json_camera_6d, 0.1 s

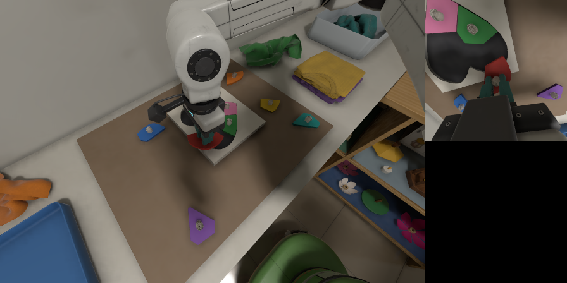R -21 -14 415, 0 50 87, 55 73 -41, 17. Base. Head -40 60. Camera 434, 0 -50 -87
{"arm": {"position": [-0.021, -0.014, 0.415], "rotation": [0.836, -0.475, 0.273, 0.548, 0.726, -0.415], "gripper": 0.017}, "base": [0.000, 0.000, 0.000], "head": [-0.696, 1.046]}

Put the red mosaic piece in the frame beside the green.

{"arm": {"position": [0.010, -0.022, 0.434], "rotation": [0.789, -0.534, 0.304, 0.614, 0.685, -0.393], "gripper": 0.000}, "base": [0.000, 0.000, 0.000], "head": [-0.696, 1.045]}
